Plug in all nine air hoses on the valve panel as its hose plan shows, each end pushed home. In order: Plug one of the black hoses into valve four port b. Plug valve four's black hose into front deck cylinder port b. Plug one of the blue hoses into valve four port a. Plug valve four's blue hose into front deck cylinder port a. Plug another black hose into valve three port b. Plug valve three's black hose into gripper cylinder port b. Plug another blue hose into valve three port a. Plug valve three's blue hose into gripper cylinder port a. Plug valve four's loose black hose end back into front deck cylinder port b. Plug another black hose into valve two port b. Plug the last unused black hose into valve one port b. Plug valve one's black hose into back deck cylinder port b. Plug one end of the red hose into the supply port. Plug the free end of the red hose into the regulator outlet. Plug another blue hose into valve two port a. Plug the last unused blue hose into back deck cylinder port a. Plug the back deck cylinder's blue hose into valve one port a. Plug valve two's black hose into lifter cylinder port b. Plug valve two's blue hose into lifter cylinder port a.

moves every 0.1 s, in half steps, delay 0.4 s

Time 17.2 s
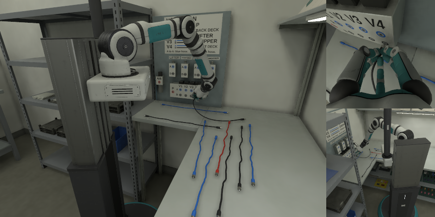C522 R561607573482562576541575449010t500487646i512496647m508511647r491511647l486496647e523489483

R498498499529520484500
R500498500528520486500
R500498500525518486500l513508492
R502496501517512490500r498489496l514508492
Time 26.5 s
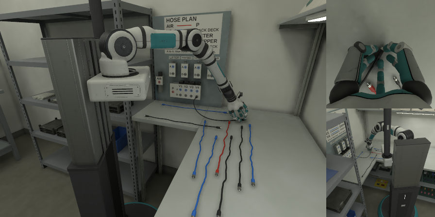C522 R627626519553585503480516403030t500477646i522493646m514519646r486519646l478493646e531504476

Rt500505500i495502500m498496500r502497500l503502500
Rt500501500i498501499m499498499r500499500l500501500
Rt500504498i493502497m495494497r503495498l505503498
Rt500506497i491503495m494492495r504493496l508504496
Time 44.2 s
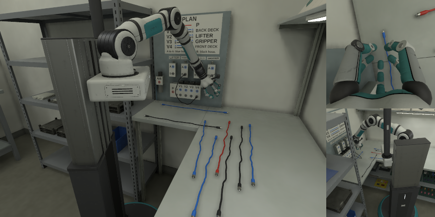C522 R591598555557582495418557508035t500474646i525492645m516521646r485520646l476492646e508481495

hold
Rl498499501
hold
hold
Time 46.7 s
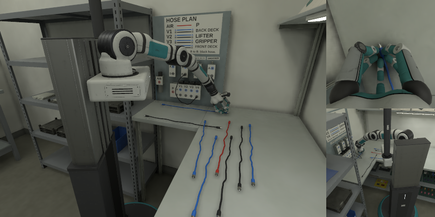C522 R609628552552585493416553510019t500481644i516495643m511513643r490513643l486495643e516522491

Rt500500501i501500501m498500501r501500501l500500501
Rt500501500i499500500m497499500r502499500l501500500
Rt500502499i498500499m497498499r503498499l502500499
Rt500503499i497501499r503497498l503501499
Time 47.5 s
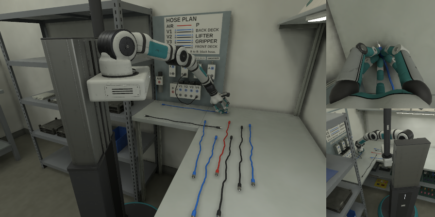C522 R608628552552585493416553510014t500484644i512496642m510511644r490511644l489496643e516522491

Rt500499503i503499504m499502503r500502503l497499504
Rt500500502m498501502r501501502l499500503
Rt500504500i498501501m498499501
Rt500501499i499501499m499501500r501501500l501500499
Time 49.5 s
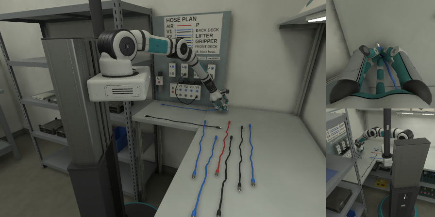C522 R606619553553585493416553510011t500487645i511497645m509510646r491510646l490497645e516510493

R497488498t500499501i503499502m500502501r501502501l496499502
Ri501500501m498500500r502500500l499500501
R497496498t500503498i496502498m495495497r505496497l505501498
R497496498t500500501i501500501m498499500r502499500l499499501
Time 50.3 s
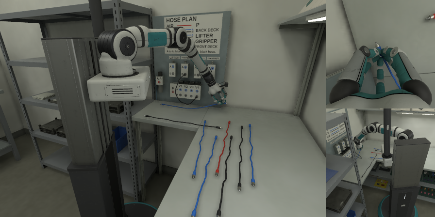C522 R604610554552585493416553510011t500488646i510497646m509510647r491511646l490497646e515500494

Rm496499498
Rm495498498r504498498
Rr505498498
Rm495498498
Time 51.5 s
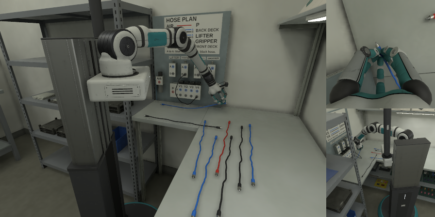C522 R604610554552585493416553510011t500487647i512496647m509511647r492511647l488496647e515500494

R493488492500496500500m493498497
R487474488500492500500m492498496
R477456480503488500500
R466440472504482501500r507498497
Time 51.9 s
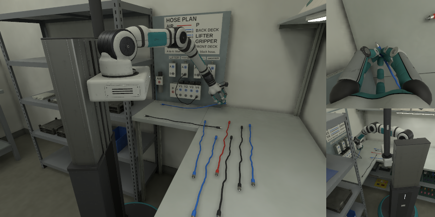C522 R604610554552585493416553510011t500487647i512496647m509511647r492511647l488496647e515500494

R459426465506476499500
R455418459510474500500m491498497
R451416459513472502500
R448416456515472504500m491498496
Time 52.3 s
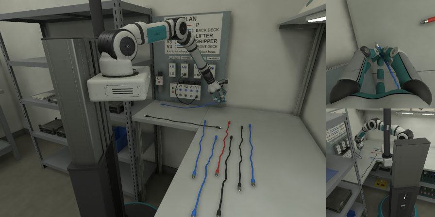C522 R601604551553585498415553504011t500487647i512496647m509511647r492511647l488496647e514490492

R440422453516472505500
R433430453518472506500m491498496r507497497
R441448459516476505500
R462472474510486503500
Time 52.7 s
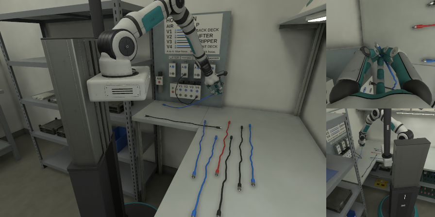C522 R589584542550584519416553490011t500487647i512496647m509511647r492511647l488496647e508457479

R477494488505494504500m490497496r508497497
R480500490502496504500
R481498488502496504500
R482494487502496504500
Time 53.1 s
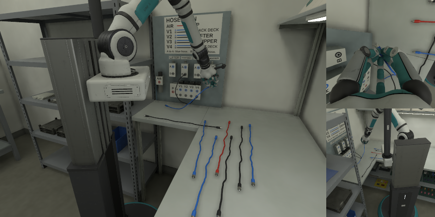C522 R578572534543583536416552481011t500487647i512496647m509511647r492511647l488496647e502442468

R483492490502496504500
R483492490502494504500m489497495r508497496
R483494490502494504500
R484494491503496502500
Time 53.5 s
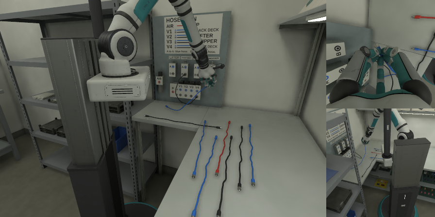C522 R574571533540583539416550480010t500487647i512496647m509510647r492511647l488496647e501440466

R483494490503496502500
R483494490503496502500
R477492488505494504500
R452494477510486510500r509497496
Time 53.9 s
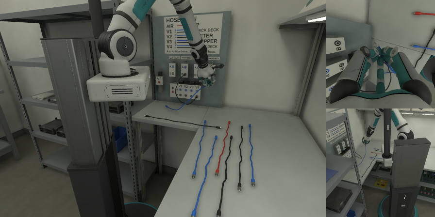C522 R571570531537583542416549478010t500487647i512496647m508510647r492510647l488496647e500438463

R433498473515478516500m488498495
R440504487517474518500
R458514506517474518500m488498494
R477526525516472519500
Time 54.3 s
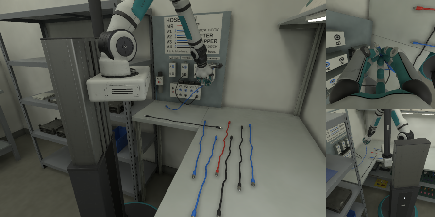C522 R565569528530582548415546474010t500487647i512496647m508510647r492510647l488496647e498435460

R493532540517472518500
R506538552518472516500
R516542559518470513500
R519544564517470510500
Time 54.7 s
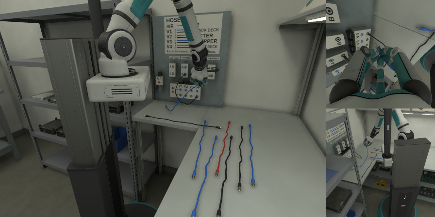C522 R555572530508578562416538463010t500487647i512496647m508510647r492510647l488496647e503438459

R520544570518470506500r509497496
R517546575516470502500m487498495r509497496
R511548576516470499500r509497496
R505544574515476494500r510497495
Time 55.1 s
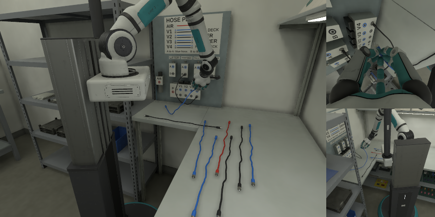C522 R557581543485570570422535449010t500487647i512496647m508510647r492510647l488496647e517455466

R498538566511484488500
R496526552507490490500m487497494
R499514539505496494500
R502506524
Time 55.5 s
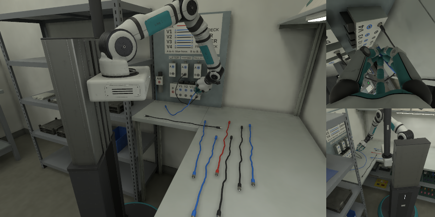C522 R559592560469562572435541437010t500487647i512496647m508510647r492510647l488496647e524476476

R502502511
R501498506501500498500
hold
Rr511497495
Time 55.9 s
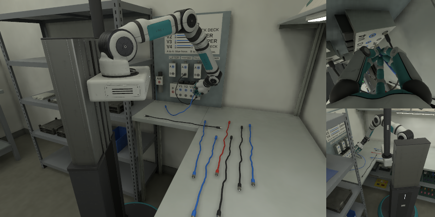C522 R559597570468561573440546435010t500487647i512496647m508510647r492510647l488496647e524484480

Rt500501499
Rm487497494
hold
Rt500501500
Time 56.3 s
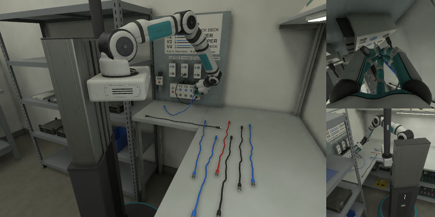C522 R560597571469561573440547435010t500487647i512496647m508510647r492510647l488496647e524485480

hold
hold
R500496503492504504500
R504494508485506506500m486497494r512497495
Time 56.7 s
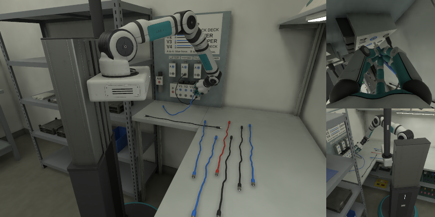C522 R559597571469561573440547435010t500487646i512496647m508510647r492510647l488496647e524485481

R503494510489504504500
R501496506
R500498503
R500496503
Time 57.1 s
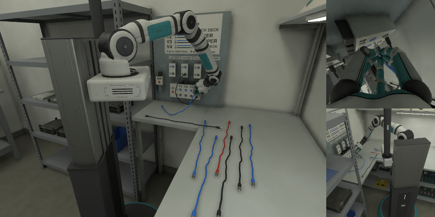C522 R560596572469564570437542434010t500487647i512496647m508510647r492510647l488496647e523484481

R500496503
R499498504501502498500
R498498503511510496500
R497496498522518491500r512496494
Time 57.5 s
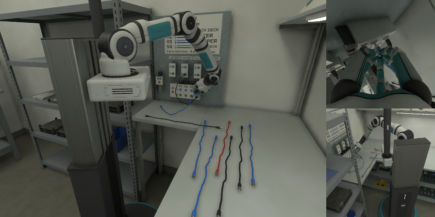C522 R561597573469565569437540434010t500487647i512496647m508511647r492511647l488496647e523485482

R496494495526522489500
R498496496524524488500t500500499m487495493r513495494
R498498496524526488500t500500499
R498498496526526489500t500499500
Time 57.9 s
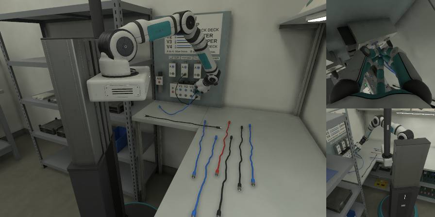C522 R561596574475560576434547442011t500487647i512497647m508512647r492512647l488496647e523483481

R500496497526524489500t500500501r513494493
R498496499527524487500m486494492
R497498500527526487500t500501500
R499498502526524489500
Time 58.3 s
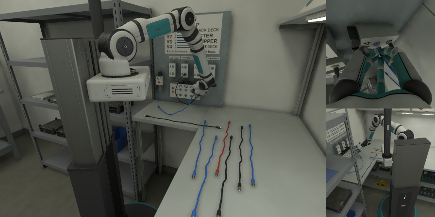C522 R560596573495546588429561464011t500487646i512496647m508512647r492512647l488496647e522481482

R502496501516516492500
Rm486494492r513494493
R502494504504502498500
R502494504
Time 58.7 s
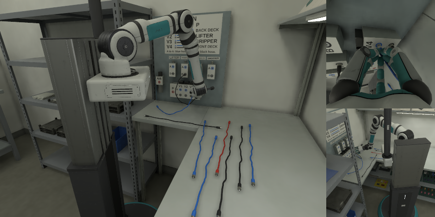C522 R560596572513530595430570488011t500487647i512496647m508511647r492511647l488496647e521485484

hold
Rr512493494
Rr512493494
R504494508r512493494
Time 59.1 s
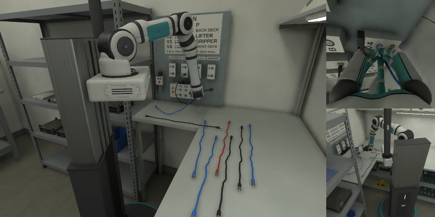C522 R560596572516527595431571491010t500487647i512496647m508510646r492511647l488496647e520486485

R505492514r512493493
R507492518
R510490520
R512490521
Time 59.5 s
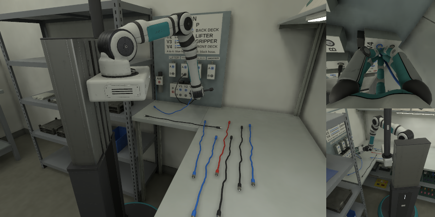C522 R560596572516527595431571491010t500487647i512496647m508510646r493511647l488496647e520486485

R512488524m485496493
R508490519
Rm484497494
hold
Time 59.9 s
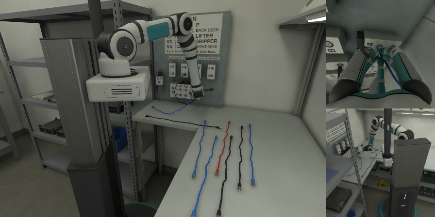C522 R561596574516527595430571491009t500487647i512496647m508510646r492510646l488496647e520486485

hold
R508490519r513494495
hold
hold
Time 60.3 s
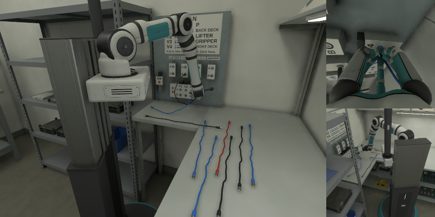C522 R561596574516528595430571491009t500487647i512496647m508510646r492510646l488496647e520486486

R505492514m483497494
R502494507
R499496502r513495494
R497498498m483498494
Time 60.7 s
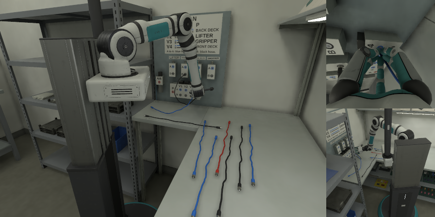C522 R561596574516528595430571491010t500487647i512496647m508510646r492510647l488496647e520486486

R495498496
R495496496m484499494
R497496498m484500493r513496493
R497496498
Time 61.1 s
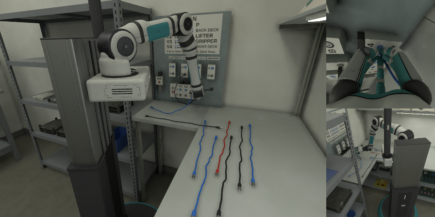C522 R561596573516527595431572491008t500487647i512496647m508509647r492510647l488496647e520486485

Rr514496493
Rm484500493
Rm484501493
R498496499t500497500i503499500m486504494r512499494l497499500
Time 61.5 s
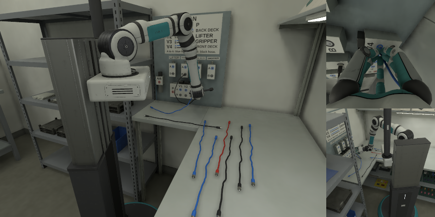C522 R561596573517526595431572492009t500487647i512496647m507509647r492510647l488496647e520486485

R502496501t500494500i506498500m488507494r509502494l494498500
R503494500t500491500i509497500m491511495r506506494l491497500
R503492500t500489500i511497500m494514495r503509495l489497500
R501492498t500489500i511496500m498516496r500511496l489496500
R501494496t500491500i509497500m500515497r498510497l491497500
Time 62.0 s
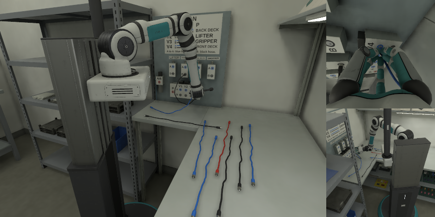C522 R561596573517526595431572492013t500484647i514495647m508511646r492512646l486495647e520486485

R499494494m502513499r497508498
R499494494m503510501r497506500
R499494494m504506502r496504502
R502492497m504501503r495498504
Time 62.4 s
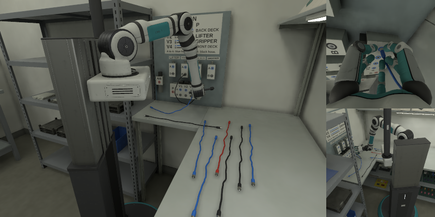C522 R562595574517526595431572493037t500472647i526491647m509524642r489524643l474491647e520485485

R502494497m505494504r496496504
Rm505492503r497496503
hold
hold
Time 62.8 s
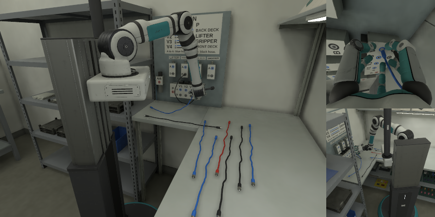C522 R563594573517526595431572492050t500469647i529490647m513533643r485529644l471490647e521485484

Rm500498500
R498490489m500499500
R500480473499504502500
R499466454495504504500
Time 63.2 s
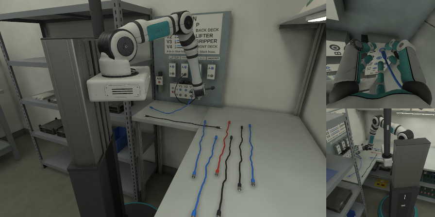C522 R563594573517526595431572492046t500469647i529490647m518526646r482525647l471490647e521485484

R491452441492502501500
R474442438488498499500
R453438440485490496500
R439436445483482492500
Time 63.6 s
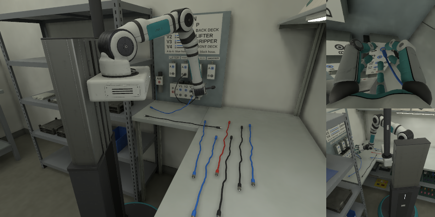C522 R563590567518528594430571492045t500469647i529490647m518525646r482525647l471490647e521479481

R434436448481478488500
R431444456481476486500
R428458469482474487500
R429474482484472485500
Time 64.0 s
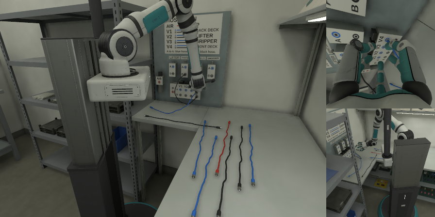C522 R555577554513538592433572480045t500469647i529490647m518525646r482525647l471490647e516459473

R432490491484470485500
R436500499485468486500
R439508505488468486500
R440516510488470486500
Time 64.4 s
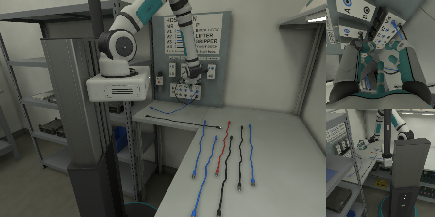C522 R541569547503548588445574462045t500469647i529490647m518525646r482525647l471490647e508447467

R442522517488470486500
R444526521490470487500
R446530522490468487500
R448534523490468487500
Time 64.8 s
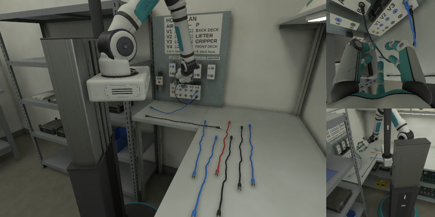C522 R525571547488558580467574441045t500469647i529490647m518525646r482525647l471490647e501442468

R448536523491470486500
R447536525494470485500
R448534526494468485500
R448534526494468485500t500504500i497501500m498497500r502497500l503501500
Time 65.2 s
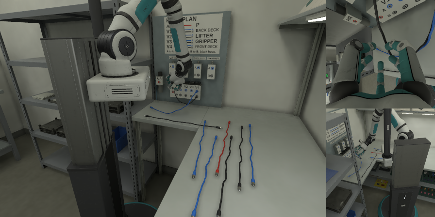C522 R513578553476566571490571430045t500469647i529490647m518525646r482525647l471490647e499445475

R449536525494470485500t500503499i496502499m498497499r503497499l504501499
R449534525496470485500t500507498i491503497m495493497r505493497l509503497
R449534525496468485500t500501500i499501500m499499500r501499500l501501500
R453532523498472486500t500502499i497501499m499498499r501498499l502501499
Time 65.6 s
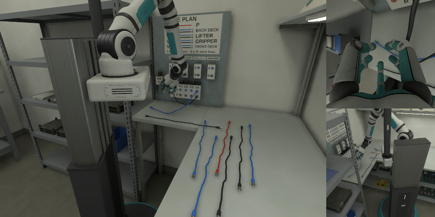C522 R501587558468573560516567427044t500470647i529490647m518525646r482525647l471490647e495450483

R464526518498478489500t500498501i503499502m502502502r498502502l497499502
R473518513499484492500i502499501r499501501l498499501
R481510508500488493500
R488506503
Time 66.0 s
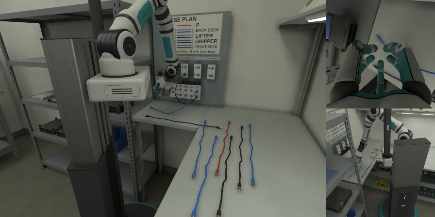C522 R491595564464579550540562432035t500474646i524492646m515521645r485521646l476492646e491455491

R493502500501498498500
R497498498500498500500
R498498499
hold
